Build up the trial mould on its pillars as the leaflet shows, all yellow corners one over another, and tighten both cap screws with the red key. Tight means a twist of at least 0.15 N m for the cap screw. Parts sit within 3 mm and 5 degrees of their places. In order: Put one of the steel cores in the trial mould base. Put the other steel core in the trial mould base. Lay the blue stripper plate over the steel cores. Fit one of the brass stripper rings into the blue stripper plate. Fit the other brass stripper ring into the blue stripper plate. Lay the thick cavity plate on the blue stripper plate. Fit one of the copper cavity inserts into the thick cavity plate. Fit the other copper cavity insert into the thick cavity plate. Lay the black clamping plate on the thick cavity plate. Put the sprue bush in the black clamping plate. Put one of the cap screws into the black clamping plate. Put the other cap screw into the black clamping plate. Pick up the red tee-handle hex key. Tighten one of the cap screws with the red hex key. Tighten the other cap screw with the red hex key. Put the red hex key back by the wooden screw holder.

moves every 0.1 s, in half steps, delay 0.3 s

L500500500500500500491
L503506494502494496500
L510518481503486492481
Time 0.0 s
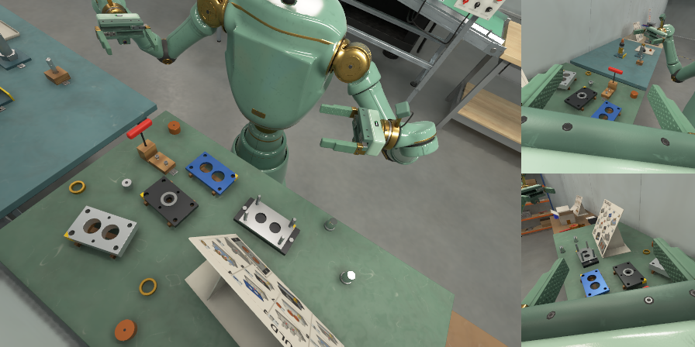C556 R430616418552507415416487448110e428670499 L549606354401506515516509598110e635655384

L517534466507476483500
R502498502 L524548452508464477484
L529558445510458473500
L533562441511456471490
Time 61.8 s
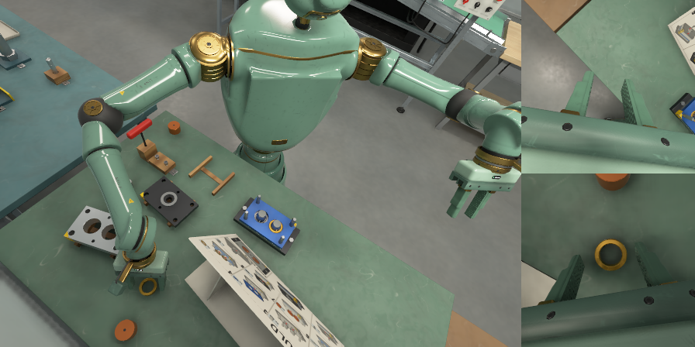C556 R450694281498595467400500505067e422626363 L634625310501589454400500498037e663612392

hold
R498500500
R496500500500500500460
R496500500500500500460
R498498500500500500460
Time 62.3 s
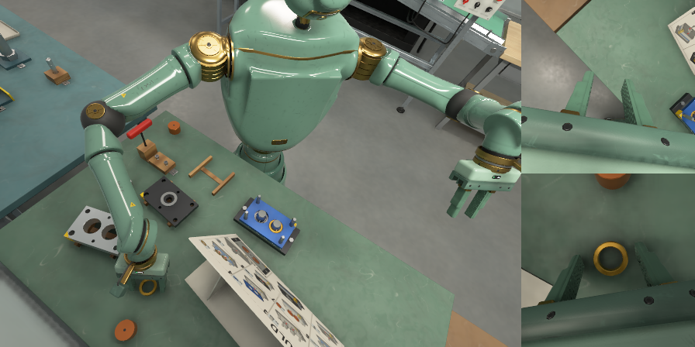C556 R450697280498594467400500505067e423628362 L634625310501589453400500498037e663612392

R500498500500500500490
R500496500500500500490
R500478502500500500490
R501454506
R506438526500492500500
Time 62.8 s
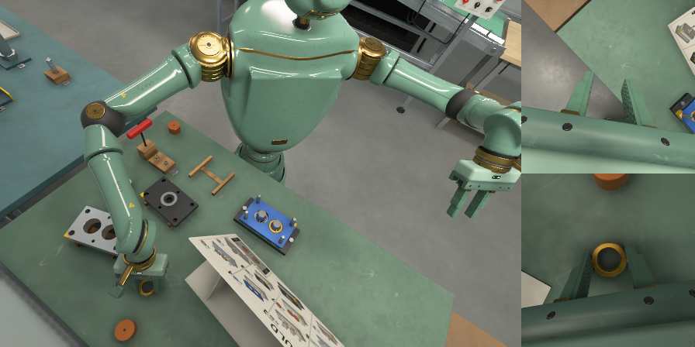C556 R450698280498594467400500505043e423628362 L634625310501589453400500498037e663612392

R513434551500484500500
R519442577500478500500
R522452592502474500500
R529458598502470500500
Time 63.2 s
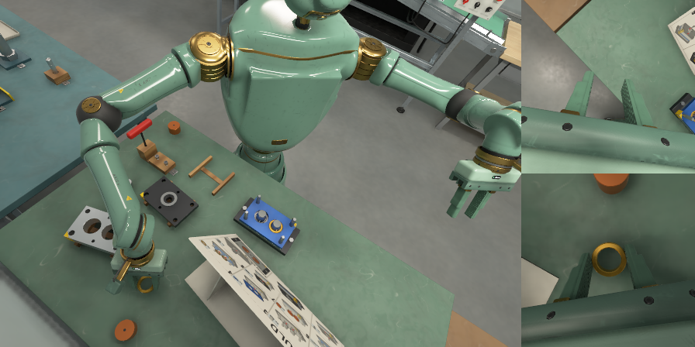C556 R450692281498594467400500504043e420625364 L634625310501589453400500498037e663612392

R535462597502470498500
R545466596502468498500
R555472593502468500500
R566480586502468500500
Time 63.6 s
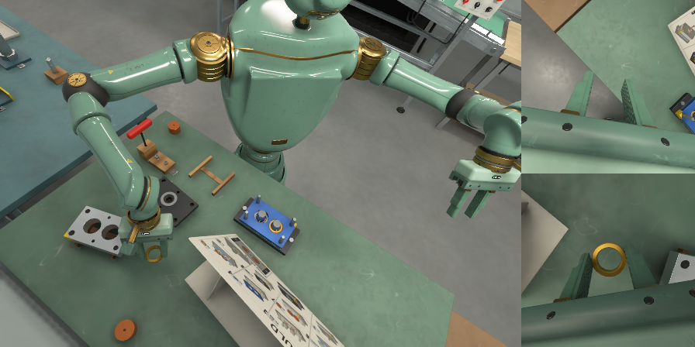C556 R455679300504594467401499485043e411619376 L634625310501589453400500498037e663612392

R578486581502468498500
R589492572502468498500
R596496560502468500500
R603498547502468500500e530510437
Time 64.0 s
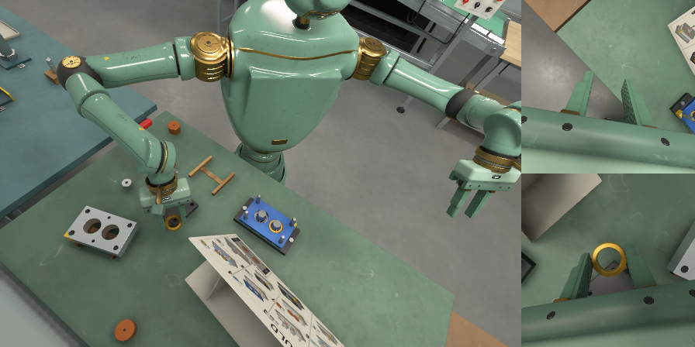C556 R466673319511594469407499463043e407616385 L634625310501589453400500498037e663612392

R608500536500468498500
R608500522500468498500
R609500510500470500500
R612498498500470500500
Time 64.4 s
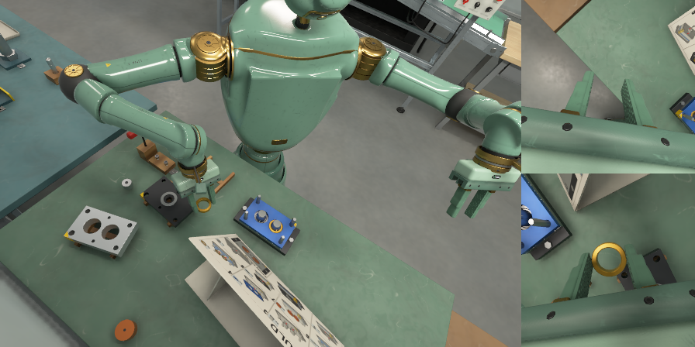C556 R486672331518595473418499443043e411618377 L634625310501589453400500498037e663612392

R608500490500470498500
R601508489500472498500
R587520490500476498500
R552532495
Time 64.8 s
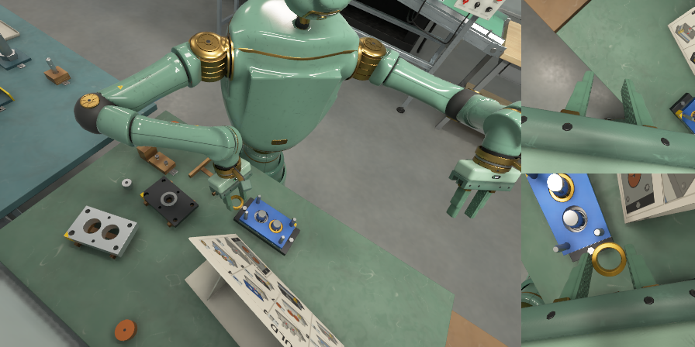C556 R509673334523595478432499426043e425621358 L634625310501589453400500498037e663612392

R518536498500496498500
R500524502
hold
hold
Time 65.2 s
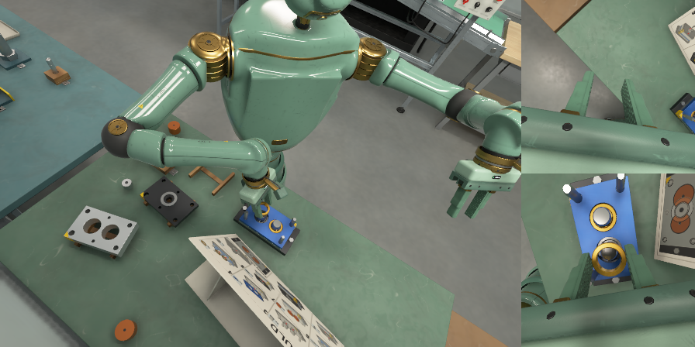C556 R526677331527595482445500416043e440625347 L634625310501589454400500498037e663612392

hold
R500502500
R502504500500500502500
R502508500e508496495
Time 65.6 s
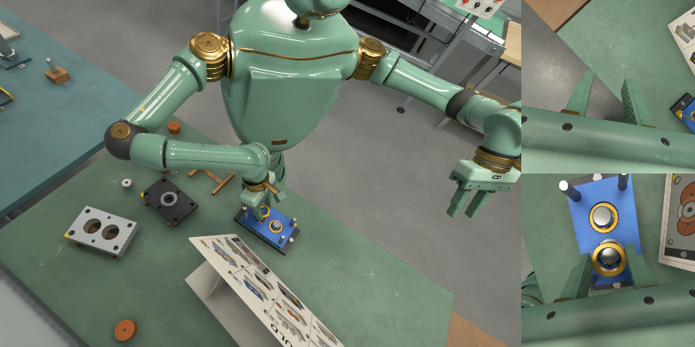C556 R526680331528594482446500416043e440627348 L634625310501589453400500498037e663612392

R502508500
R500508500
R498510502
R498510502
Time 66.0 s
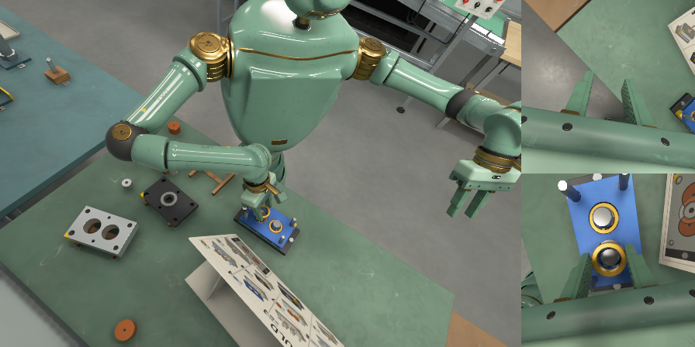C556 R527681331527595482446500416043e440627347 L634625310501589453400500498037e663612392

R500510502
R500510500
R500510500
R500508500
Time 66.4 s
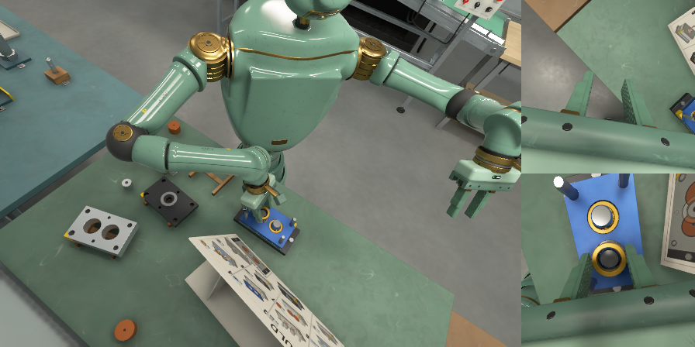C556 R527683331527595482446500416043e440628347 L634625310501589453400500498037e663612392

R500508502
R500510502
R500510502
R500510500
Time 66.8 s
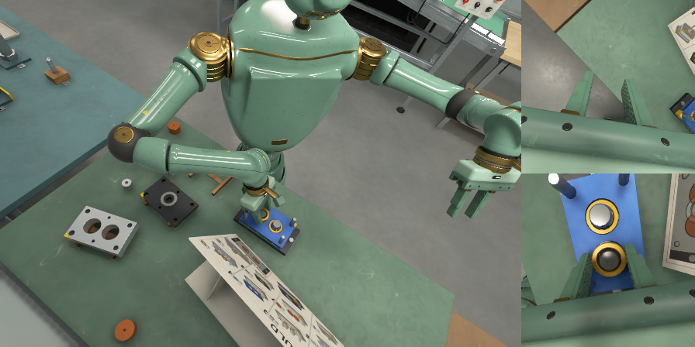C556 R527686331527595482446500416043e441629348 L634625310501589453400500498037e663612392

R500508500
R500506502
hold
hold
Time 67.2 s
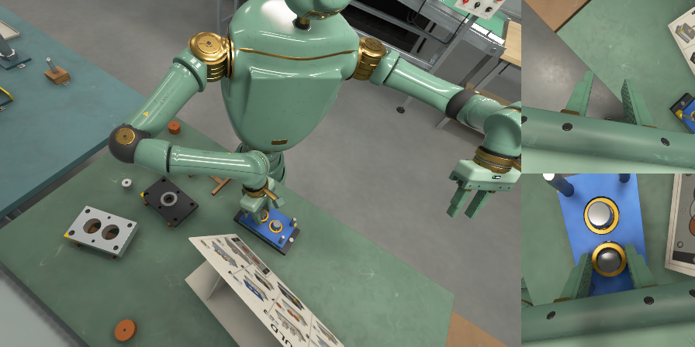C556 R527688331527595482446500416043e441631348 L634625310501589453400500498037e663612392

R500502502500500500510
R500502502500500500508
hold
hold
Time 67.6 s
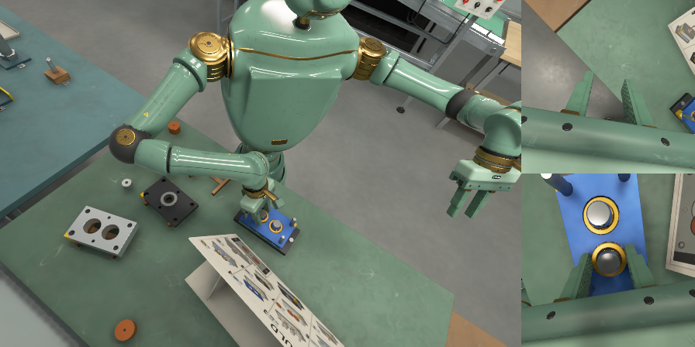C556 R527689331527595482446500416043e441631348 L634625310501589453400500498037e663612392

R498498500
R498480500
R498456500500502500507
R484438497500512502500
R465434493502524502521
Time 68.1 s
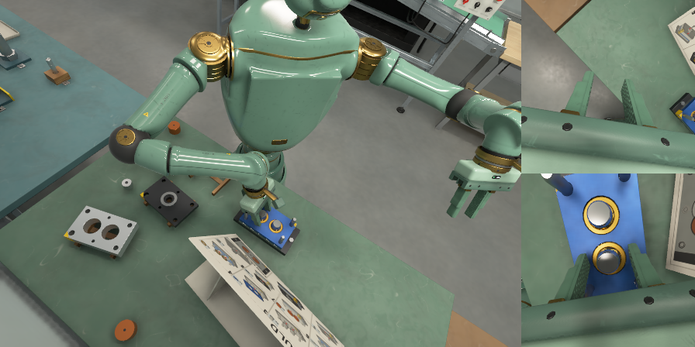C556 R527689331527595482446500416051e441631348 L634625310501589453400500498037e663612392

R443452491504538504500
R427476489506550503513
R421486487506556503500
R419488487506558503512
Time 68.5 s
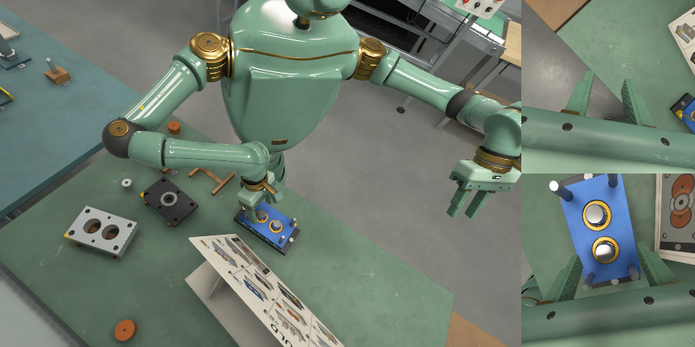C556 R523678331525595480439500421073e438625348 L634625310501589453400500498037e663612392

R417488487507558505500
R419488487506556503507
R419490487506558503500
R417494489506558503504
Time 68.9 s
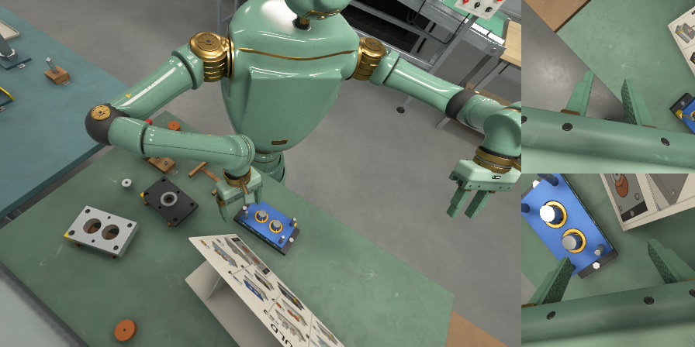C556 R507673328515596477413502451098e429622355 L634625310501589453400500498037e663612392

R415494490506558501500
R417496489506558499500
R419496491506556499500
R419498491506556499500
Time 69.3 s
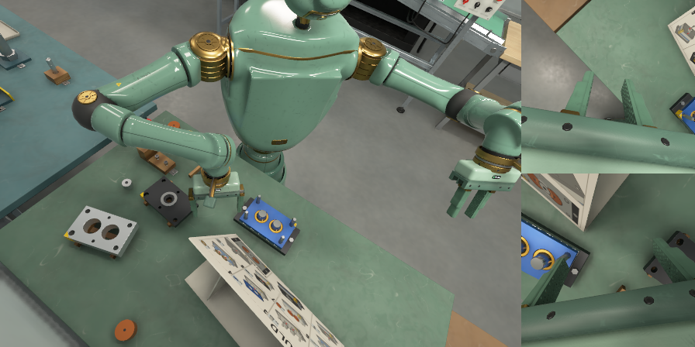C556 R490671326504597478400501490109e421620363 L634625310501588453400500498037e663612392

R419500491508558499500
R419500491506556499500
R419500491506556499500
R419502491506558497500
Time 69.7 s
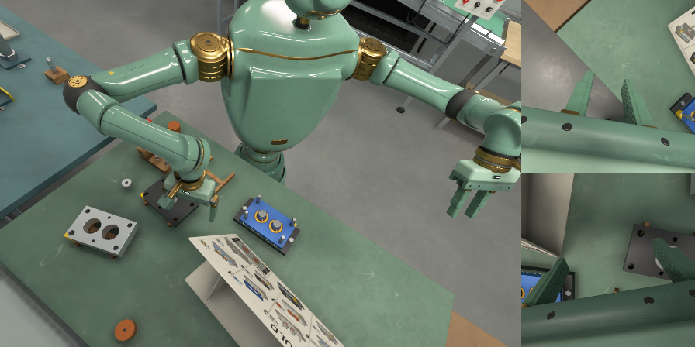C556 R473671324497598483405502532109e414618372 L634625310501588453400500498037e663612392

R423504491506556495500
R423506491504556496500
R421508493504556498500
R423510493504556498500
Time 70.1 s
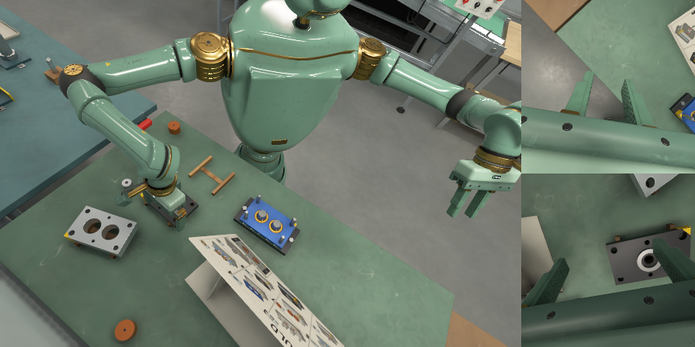C556 R456671322493599490427501568109e409617379 L634625310501588453400500498037e663612392

R423512491502556496500
R423514491501558494500
R425514491501558494500
R425516491502556496500
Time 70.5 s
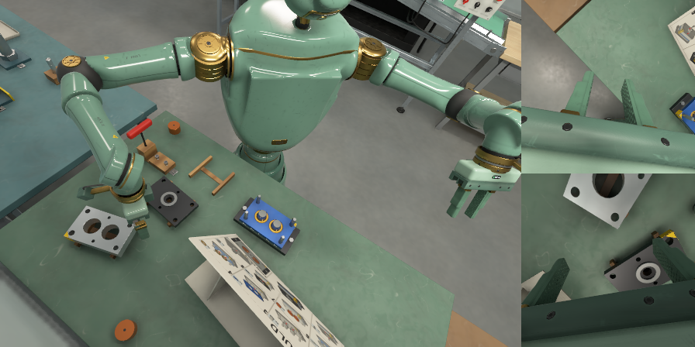C556 R439673320493600496460501592109e407616384 L634625310501588453400500498037e663612392

R427516491500554496500
R433516490500550496500
R455524494500534496500
R478530498500518498500
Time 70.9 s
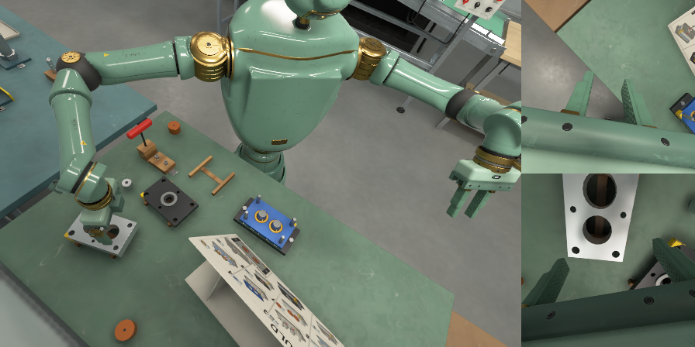C556 R423676318497600500502500600109e406615387 L634625310501588453400500498037e663612392

R492522501
hold
hold
hold
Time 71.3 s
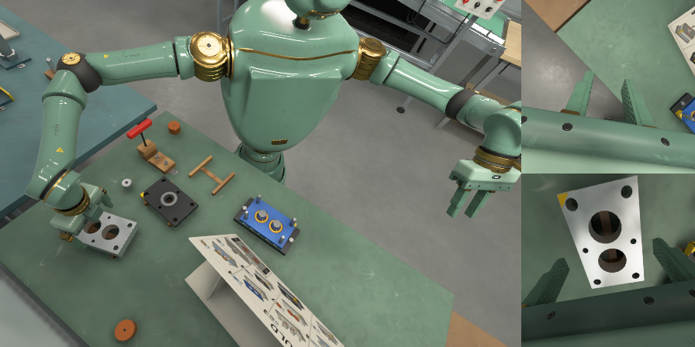C556 R413681317501600501528499596109e406616387 L634625310501588453400500498037e663612392

R504516504498502500500
R508536503
R506546503500502500500
R502542502
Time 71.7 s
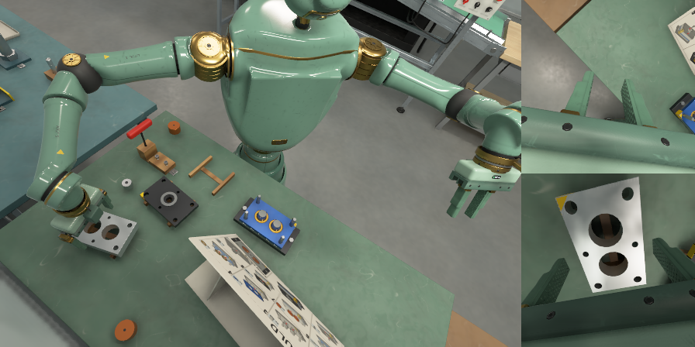C556 R413682317500600500528500596109e406616387 L634625310501589453400500498037e663612392

R500534502
R500522502
R500510500
hold
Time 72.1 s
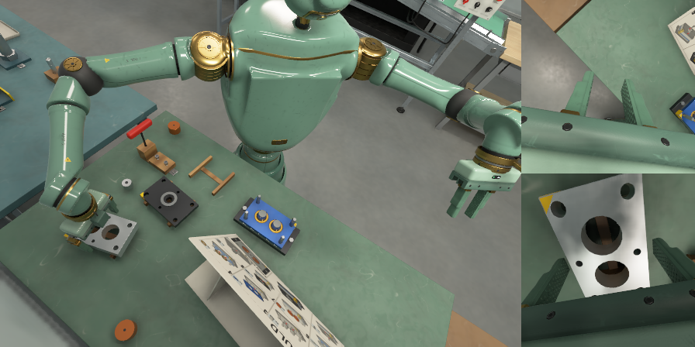C556 R414691317500600500530500596109e406618386 L634625310501589453400500498037e663612392

hold
hold
R500500502500500500460
R500500502500500500460
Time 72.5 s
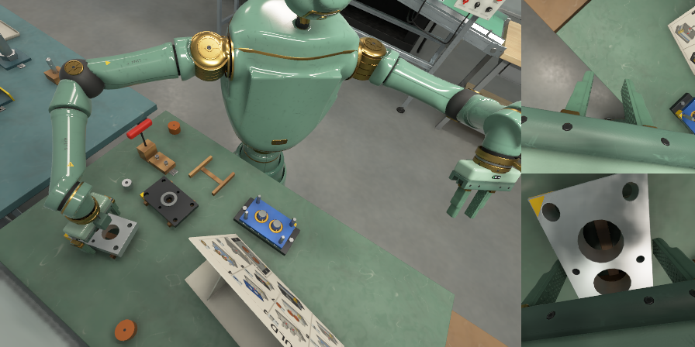C556 R414694317500600500530500596109e407619386 L634625310501589453400500498037e663612392

R500498502500500500460
R500498502500500500490
R500488500500500500490
R500466500500500500490
R509444507500492500500
R528432524498478500500
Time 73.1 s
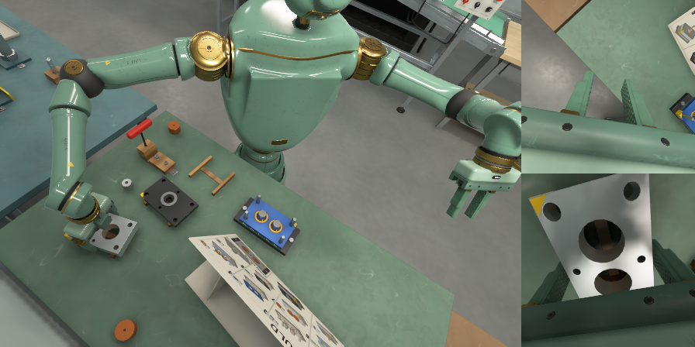C556 R414694317500600500530500596096e407619386 L634625310501589453400500498037e663612392

R546432540498464500500
R559442551500452498500
R565456556502446498500
R570462558500444500500
